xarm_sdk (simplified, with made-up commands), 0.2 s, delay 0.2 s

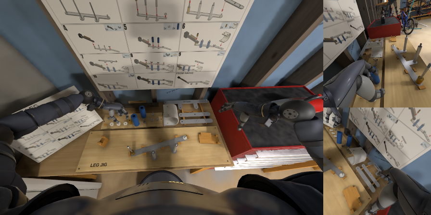R 385 -360 249, -1 9 -100, 91 42 3, 96, tips 15 -12 123, 21 106 124, 4 106 125, -13 107 122, -28 104 102. L 471 226 139, -38 -20 -90, -42 91 -3, 26, tips 15 -18 124, 15 -75 125, 6 -44 74, -10 -40 66, -21 -39 59. Base. Camera 125 -4 720, 59 -3 -81, -4 -100 0
right.set_servo_cartesian([385.1, -359.6, 248.9, 178.2, -5.0, 115.0])
right.set_gripper_position(850)
right.move_thumb(15.0, -12.1, 123.1)
right.move_index(21.1, 105.7, 124.2)
right.move_middle(4.0, 106.4, 125.3)
right.move_ring(-12.5, 106.7, 121.6)
right.move_little(-28.2, 104.4, 102.2)
left.set_servo_cartesian([470.8, 226.3, 138.8, -178.2, -25.2, -155.9])
left.set_gripper_position(232)
left.move_thumb(15.4, -18.2, 124.3)
left.move_index(15.5, -75.4, 125.4)
left.move_middle(6.2, -43.6, 73.8)
left.move_ring(-10.2, -40.3, 65.6)
left.move_little(-21.1, -39.1, 59.2)
base.move(0.0, 0.0, 0.0)

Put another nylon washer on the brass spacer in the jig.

right.set_servo_cartesian([384.5, -359.2, 249.4, 178.2, -5.0, 115.0])
right.move_thumb(14.9, -12.0, 123.1)
right.move_index(21.1, 105.6, 124.2)
right.move_middle(3.9, 106.3, 125.3)
right.move_ring(-12.6, 106.7, 121.6)
right.move_little(-28.2, 104.3, 102.2)
left.set_servo_cartesian([489.4, 312.4, 110.0, -177.9, -24.9, -142.9])
left.set_gripper_position(234)
left.move_thumb(15.5, -18.3, 124.3)
left.move_index(15.5, -74.6, 125.4)
left.move_middle(6.4, -43.5, 73.6)
left.move_ring(-10.2, -40.2, 65.3)
left.move_little(-21.1, -39.7, 58.6)
